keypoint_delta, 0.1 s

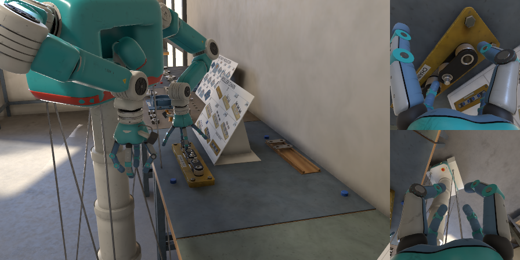R -156 395 817, -1 100 0, -100 -1 4, 44, tips 0 -29 123, 29 0 123, 0 29 123, -29 0 123. L -46 541 1360, 8 100 2, -17 -1 99, 92, tips 0 53 123, 85 0 117, 0 -52 123, -89 0 115. Base. Camera 597, 0 34 94, 100 1 0

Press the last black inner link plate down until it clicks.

R500500500t500500500i499500500m500500500r500500500 L500500500499500505501500496t500500500i510500493m500499500r493500495 B500500500
